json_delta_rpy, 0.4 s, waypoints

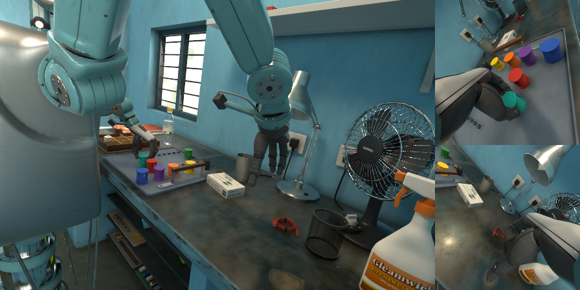R 302 -500 206, 0 0 -100, 100 0 0, 96, tips 15 -12 123, 21 106 124, 4 106 125. L 417 84 49, 0 0 -100, -60 80 0, 33, tips 15 -20 125, 21 -68 126, 4 -69 126. Base. Camera -135 -672 376, 79 56 -25, 60 -79 13

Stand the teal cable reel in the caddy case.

{"left": {"position": {"x": 0.1, "y": 0.0, "z": 3.2}, "grip": 0.15, "thumb": {"thumb_x": 2.0, "thumb_y": -28.7, "thumb_z": -9.1}, "index": {"index_x": -1.2, "index_y": 17.9, "index_z": -6.4}, "middle": {"middle_x": 0.9, "middle_y": 8.3, "middle_z": -3.8}}, "base": {"forward": 0.0, "left": 0.2, "turn_left": 0.0}}
